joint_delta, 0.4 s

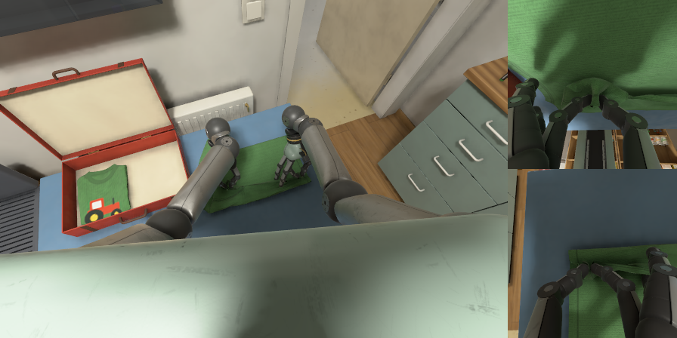R joints 26 -2 2 50 -33 -110 -71, 468 -208 34, -50 -14 -86, -28 96 0, 1, tips 0 -14 146, 23 84 142, 0 4 147, -23 84 142. L joints 21 -8 -27 59 47 -109 71, 442 69 41, -41 -1 -91, 3 -100 0, 2, tips 0 14 146, 23 -84 142, 0 -5 148, -23 -88 141. Torso joints 845. Base. Head -5 64. Camera 116 -6 830, 44 -4 -90, -8 -100 0

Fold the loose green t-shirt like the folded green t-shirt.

R500500500500500500500499t500508497i500500500m500490496r500500500 L501501501500500499499499t500491497i500500500m500512494r500496497
